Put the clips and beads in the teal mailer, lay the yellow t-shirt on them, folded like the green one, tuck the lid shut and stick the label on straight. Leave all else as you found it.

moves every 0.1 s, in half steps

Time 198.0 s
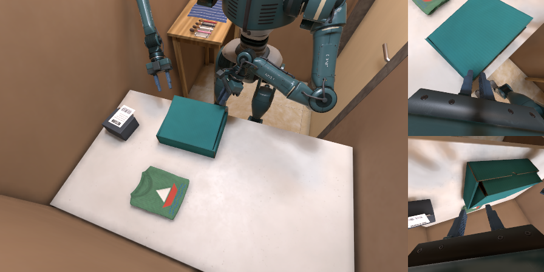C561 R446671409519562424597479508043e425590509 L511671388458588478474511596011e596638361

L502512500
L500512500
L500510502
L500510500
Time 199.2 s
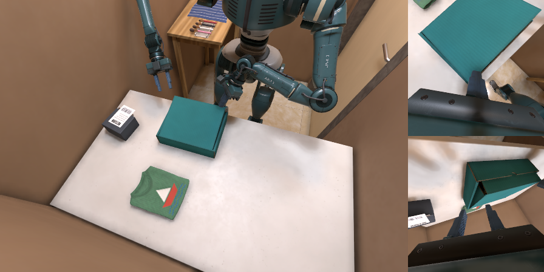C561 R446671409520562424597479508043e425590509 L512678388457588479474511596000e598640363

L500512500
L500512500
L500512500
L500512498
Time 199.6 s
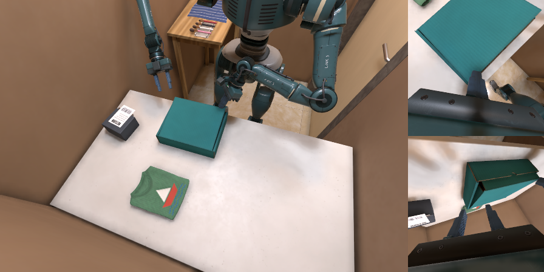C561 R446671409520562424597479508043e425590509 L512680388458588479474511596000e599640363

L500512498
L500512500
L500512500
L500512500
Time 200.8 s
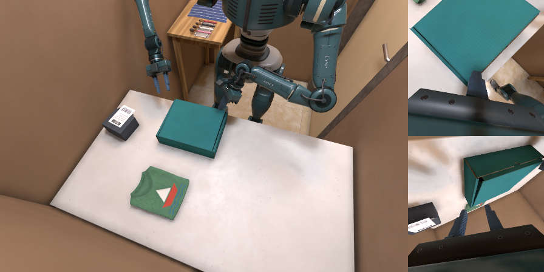C561 R443672406517557420595468497040e425591507 L511683388458588479475511596000e599641364

R477508484493524478500 L489492503501506496500
R477508486493524478500 L487492503501508496500
R477508486493524478500 L485492502503510495500
R475508485493524478497 L483494502504510493500
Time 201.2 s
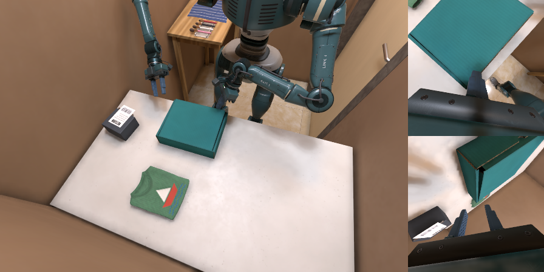C561 R439673403512551415587453485040e423594504 L509681389460590482481511597000e595640363

R474508487493522480500 L483496502502512492500
R474508489493522480500 L481494503502512492500
R473508491491524479500 L479494503502512492500
R473508491491524479500 L479496503502514492500e469484490
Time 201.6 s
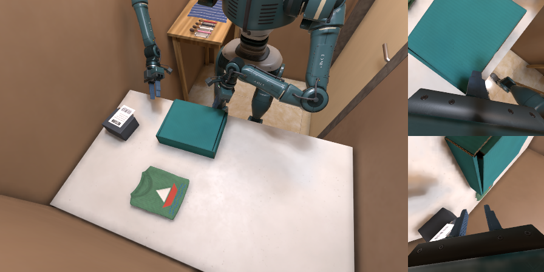C561 R433675400504544410573437473037e423597502 L504680389464593488491510599000e589638361

R473510493491524479500 L479498503502514492500
R473510493491522479497 L479496503502514492500
R472510495491522479500 L476496504502514490500
R470508496490522481500 L476498504502514490500
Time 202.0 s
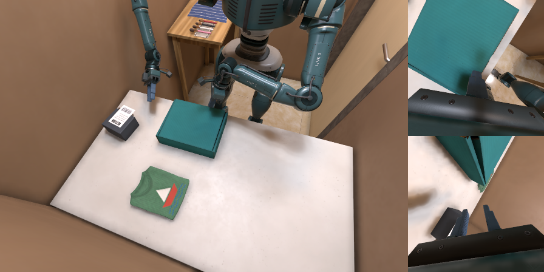C561 R428677399496538408558426467034e422600499 L500680390469595492501508600000e581635360

R470510496490522481500 L476498504502516490500
R469510498488524481500 L477498502502516492500
R471510501488524481500 L479500503502514492500
R471510501488522481497 L479500503504514493500
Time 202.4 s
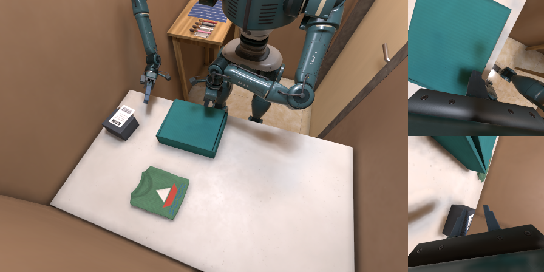C561 R420679399484531406538414465034e422604497 L494679391476597498514506599000e574632360

R470510503488520482500 L480500505504512493500
R472512505488522482497 L481502503502512492500
R469512507488522482500 L481502503502512492500
R469512507487522484500 L483502502501510494500
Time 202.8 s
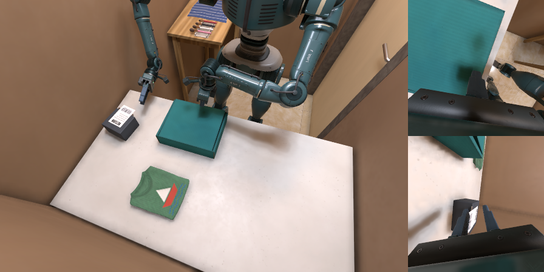C561 R415681399474526407522408469031e423607495 L490680391481598502523503597000e568630362

R471510509487520484500 L485504500501508494500
R472510511486520484500 L489504503501508494500
R472510513485522486497 L489506501501508496500
R472510513485522486500 L491508502501506496500
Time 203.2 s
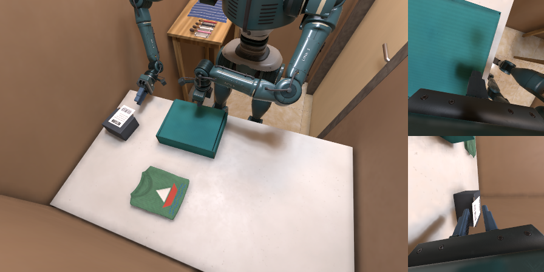C561 R408684402463520409506403476028e423611493 L487680392485599504529500596000e564629363

R473512516485520486500 L494508500500504498500
R475510516485518488500 L496510499
R485506511491512494500
hold
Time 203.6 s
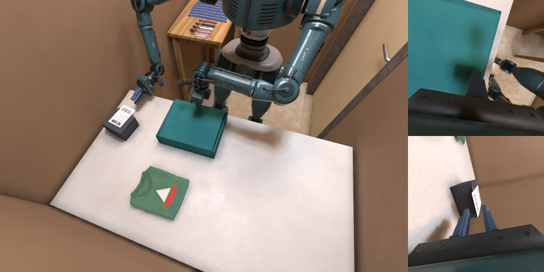C561 R402686405451514414493401488028e424615492 L486683392487599505532500595000e563630364

R500500500500500500500
hold
hold
hold
L500504500
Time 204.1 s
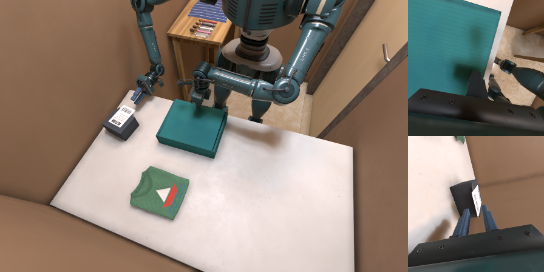C561 R402686405451514414493401488028e424615492 L486683392487599505532500595000e563630364

L500506500
L500508502
L500508502
L500508500
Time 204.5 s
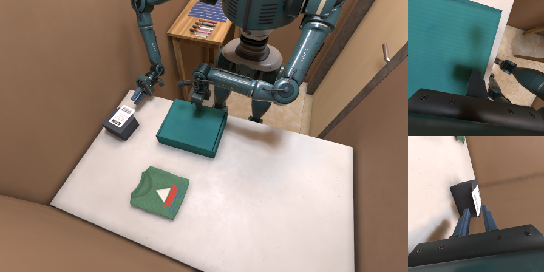C561 R402686405451514414493401488028e424615492 L486684392487599505532500595000e563630364

L500506500
L500506500
L500508500
L500508500
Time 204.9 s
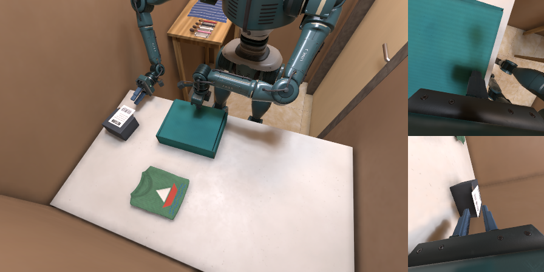C561 R402686405451514414493401488028e424615492 L486686392487599505532500595000e563631365

L500508500
L500508500
L500508500
L500508500
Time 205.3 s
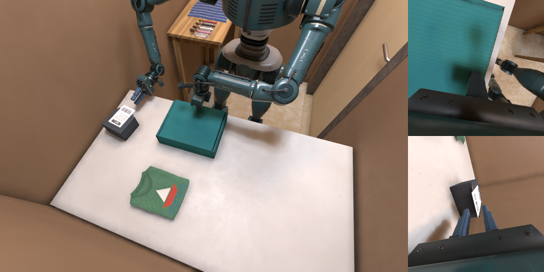C561 R402686405451514414493401488028e424615492 L486687392487599505532500595000e563631365

L500510500
L500510500
L500508500
hold
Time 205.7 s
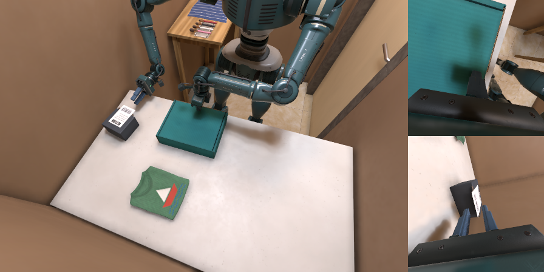C561 R402686405451514414493401488028e424615492 L486688392487599505532500595000e563632365

L500504500
hold
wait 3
L500504500
L500506500
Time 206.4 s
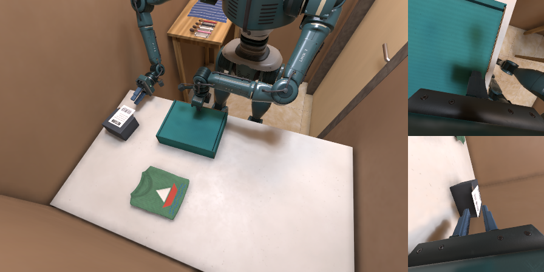C561 R403686405451514414493401488028e424615492 L486689392487599505532500595000e563632365

L500506500
L500506500
L500508500
L500510500
L500512500
L500500500
hold
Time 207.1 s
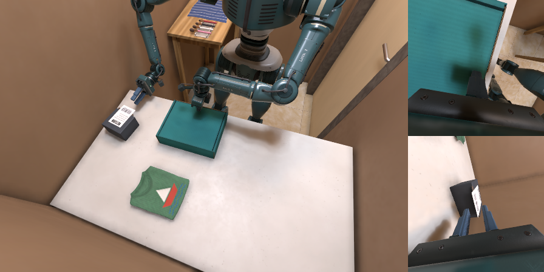C561 R402686405451514414493401488028e424615492 L486689392487599505532500595000e563632366

hold
hold
hold
hold
R489502485498500501497 L498482491
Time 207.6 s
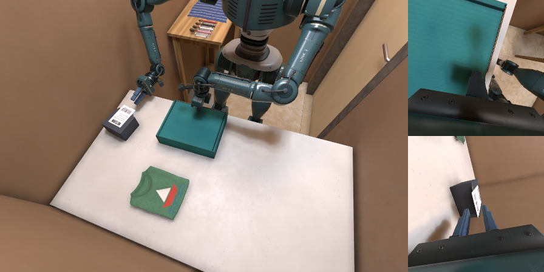C561 R402686405451514414494401488027e424615492 L486689392487599505532500595000e563632366

R478506472495500503496 L494464482
R479506470 L490460475
R485504478498500501500 L489466470
R490502483 L487470464
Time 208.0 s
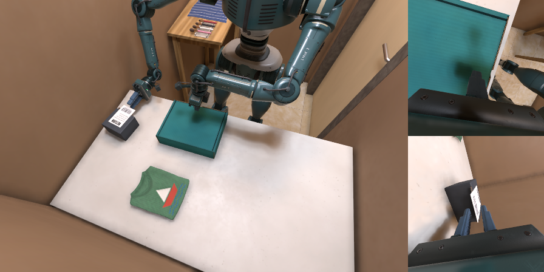C561 R398687399451510413495401491024e425618488 L484681386487599505532500595000e562629363

R493502488498500500497 L484474457
R496502493 L484480459
R497502495 L485482461
R496502493 L486480459
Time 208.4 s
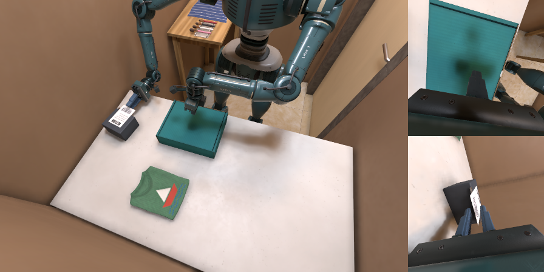C561 R397687397451510413495400491021e425619487 L481677378487599505532500595000e561625361

R496502493 L485478455
R496500493 L484480457
R495500495502500500497 L486482459
R498500493 L486480457500502500500
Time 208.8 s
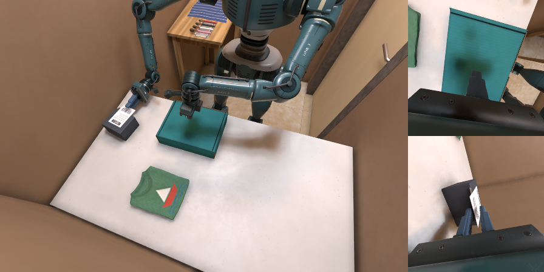C561 R396688396451511413495401491018e425620486 L477672367487599505532500595000e559621360

R498502493 L486482459
R497502495 L490488475
hold
L500500498
hold
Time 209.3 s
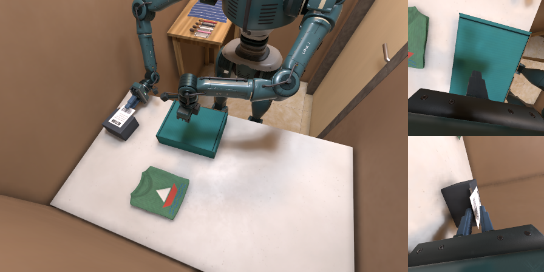C561 R396688395451511413495401491018e425620485 L476669363487599505533500595000e557618360

hold
hold
R500500500500500500482
hold
hold
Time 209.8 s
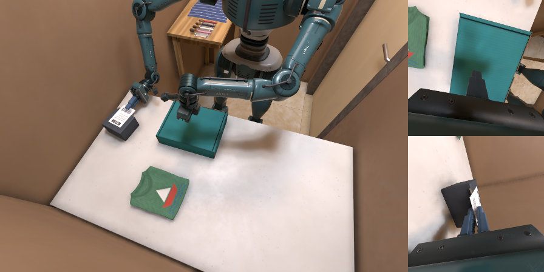C561 R396688395451511413495401491003e425620485 L476669363487599505533500595000e557618360

hold
hold
hold
hold
hold
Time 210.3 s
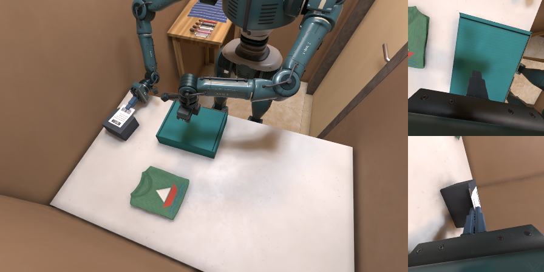C561 R396687395451510413495400491000e425620485 L476669363487599505533500595000e557618360

R501500502
R503498505
R504494507
R506492510500500500500
